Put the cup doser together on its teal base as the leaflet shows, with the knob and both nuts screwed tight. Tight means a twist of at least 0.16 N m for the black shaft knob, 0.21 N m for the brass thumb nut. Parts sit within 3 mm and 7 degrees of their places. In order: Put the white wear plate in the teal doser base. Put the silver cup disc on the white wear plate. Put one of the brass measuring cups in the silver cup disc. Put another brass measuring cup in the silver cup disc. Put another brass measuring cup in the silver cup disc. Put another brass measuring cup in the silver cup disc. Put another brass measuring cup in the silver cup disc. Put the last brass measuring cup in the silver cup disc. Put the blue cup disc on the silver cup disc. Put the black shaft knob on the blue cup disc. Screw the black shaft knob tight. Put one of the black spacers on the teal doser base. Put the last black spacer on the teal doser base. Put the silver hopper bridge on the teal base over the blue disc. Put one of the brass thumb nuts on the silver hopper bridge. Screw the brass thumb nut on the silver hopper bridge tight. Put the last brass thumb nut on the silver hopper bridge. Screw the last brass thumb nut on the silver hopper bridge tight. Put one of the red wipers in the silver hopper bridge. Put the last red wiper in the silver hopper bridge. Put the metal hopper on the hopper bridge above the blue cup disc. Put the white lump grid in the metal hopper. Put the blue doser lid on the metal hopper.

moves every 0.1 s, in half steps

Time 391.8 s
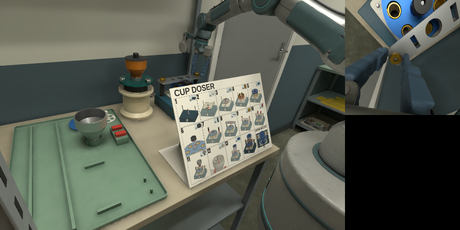C530 R537583504489599502404489526036e579490418

R498496482500388500500
R503496479500382500500
R507498480500382500500
R509498482500382500500
R511498483500384500500
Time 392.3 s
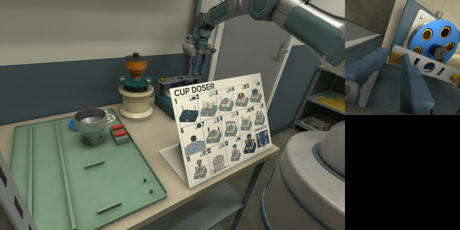C530 R538583500493599492432489428036e578494419

R514498486500384500500
R516496491500382500500
R517496494500382500500
R518498496500384500500
R518498500500384500500
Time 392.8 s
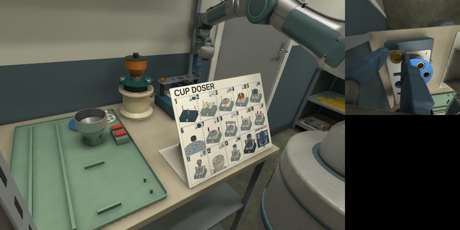C530 R542583499503599490531490405036e577497420

R516498503500382500500
R513498506501382498500
R510498507501394498500
R502498509500412500500
R500498507500440500464
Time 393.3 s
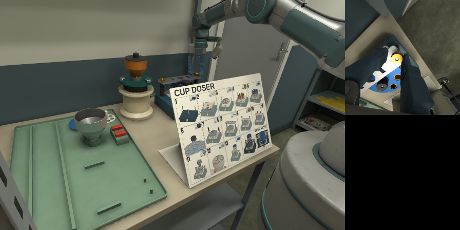C530 R545583502510599496595489469036e576496419

R500498500502472499500
hold
R499498496
R499498494500516500500
R498498490500544500500
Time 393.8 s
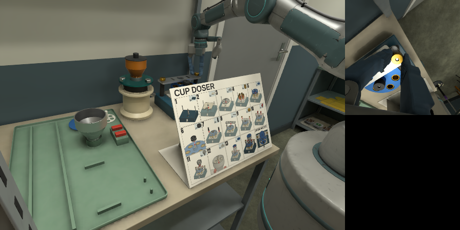C530 R545583502510599497594489468026e575496419

R497498488501574502500
R492498486501600502500
R489498486500612500500
R486498488500616500500
R485498490500618500500
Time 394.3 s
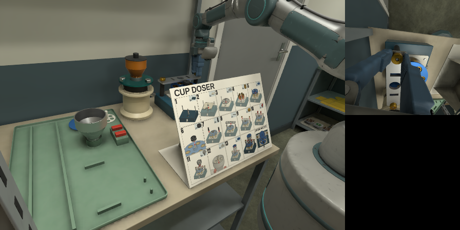C530 R542583499503599490528490405026e576498420

R483498493500618500500
R484498497500616502500
R484498499500616502500
R486498502500618500500
R487498504500618500500
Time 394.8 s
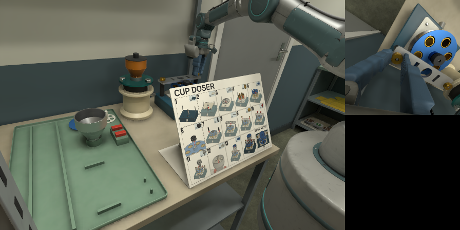C530 R539583500493599492429490430026e578496420

R489498506500616500500
R493498509502616501500
R495498511502618501500
R498498510500618500500
R500498510500606500500
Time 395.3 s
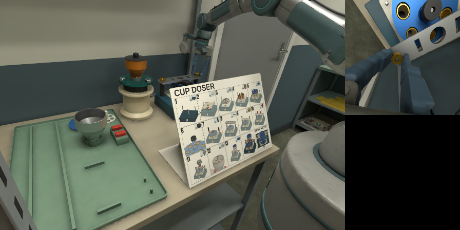C530 R538583504490599502405490529026e579491418

R501498506500588502500
R501498504503560501500
R500498500502528499500
hold
hold
R498498497500500500515
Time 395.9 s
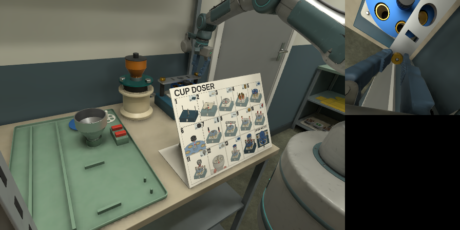C530 R538583505492599506421490560026e579489417

R498498497500500500510
hold
hold
R500496497501494502500
R498494494501472502500
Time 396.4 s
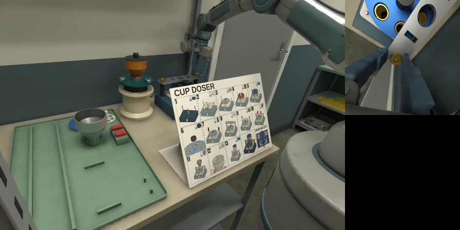C530 R538584505491599506419489558036e579489417

R496494491500444500500
R494496487500418500500
R497498484500400500500
R501496481500392500500
R504498482500390500500
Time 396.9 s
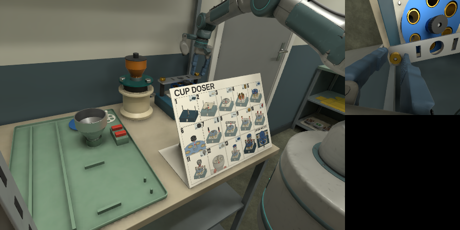C530 R537583502489599498403489479036e579491418

R506498483500390500500
R507498484500390500500
R511496485500388500500
R515498486500388500500
R514498489500390500500
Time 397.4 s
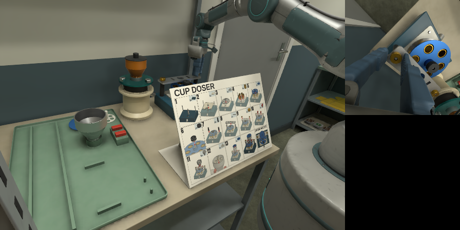C530 R540583499496599490467489406036e578495419

R516496492500390500500
R518496496500390500500
R516498500500390500500
R514498502500390498500
R513498505501394498500
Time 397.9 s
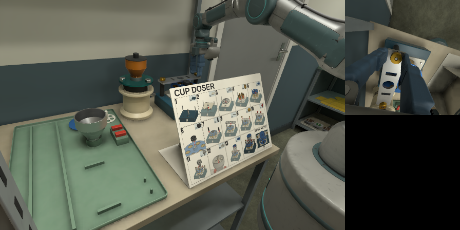C530 R544583500506599491562489422036e577497420

R508498505500408500500
R503498506500428500464
R500498503502460499500
hold
R499498498
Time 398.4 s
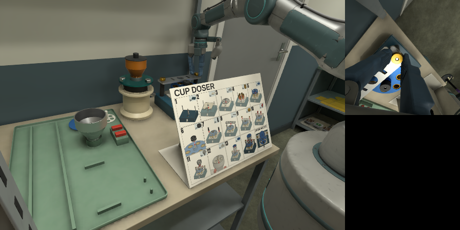C530 R544583501510599495589489456026e576497419

R499498498501504502500
R497498495501522502500
R496498493500546500500
R494498490500570500500
R493498490500586500500
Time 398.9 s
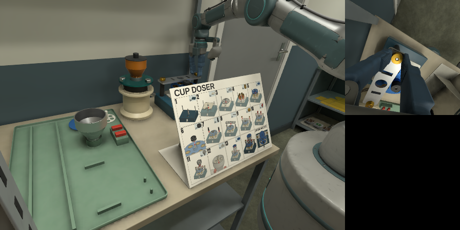C530 R543583500507599492566489426026e576498420

R490498490500594500500
R489498492500594500500
R488498494500594500500
R489498495500590500500
R490498497500578500500
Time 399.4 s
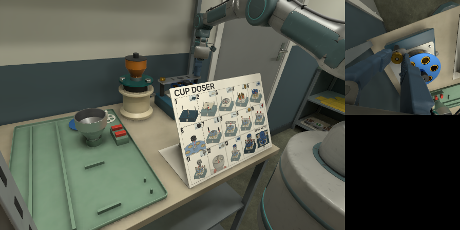C530 R540583499499599489489489401026e577498420

R492498496500564500500
R493498497500556500500
R495498497500552500500
R495498498500552500500
R496498497500548500500
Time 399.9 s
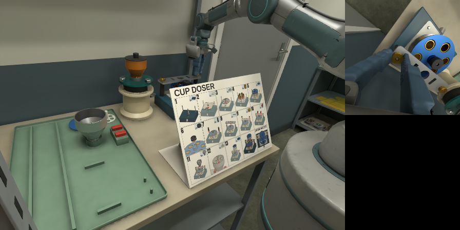C530 R539583500494599491443490419026e578496420

R498498497501532502500
hold
R501498494498504501500
hold
hold
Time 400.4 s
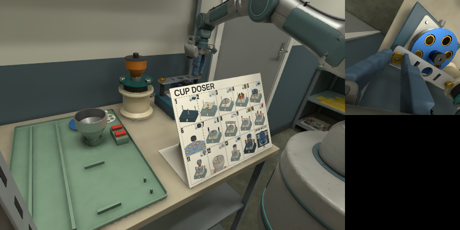C530 R539583500493599492435489424026e578495420

R499498496500522500500
R496500498500544500500
R496500498500554500500
R496500499500554500500
R496500502499554502500
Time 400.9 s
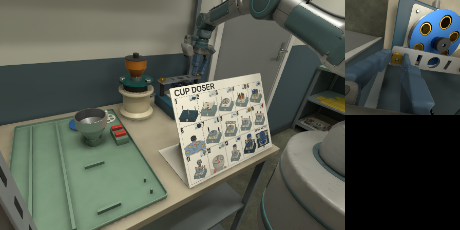C530 R538583501491599495411490455027e579493419

R496500502499554502500
R497500503500552500500
R497498501500550500500
R498498501500552500500
R498498502500554500500
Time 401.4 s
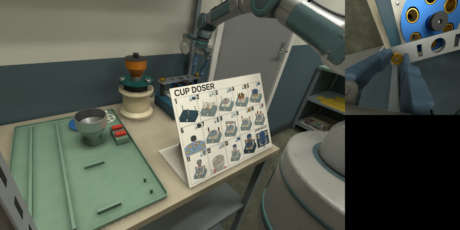C530 R538583503489599499401489500027e579492418

R500500502500554500500
R500498502502550502500
R500498500502532502500
hold
hold
